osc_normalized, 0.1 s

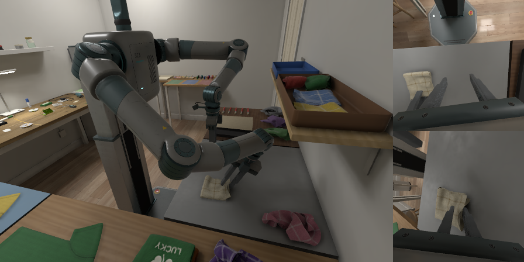R 517 -144 788, -46 -5 -89, 88 10 -46, 27. L 420 32 874, 0 0 -100, -8 100 0, 70. Camera 591 -769 1377, -27 85 -46, 96 28 -5

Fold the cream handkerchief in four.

[0.023, 0.004, 0.010, 0.009, -0.047, 0.000, 0.57, 0.000, 0.000, 0.000, 0.000, 0.000, 0.000, -0.10]
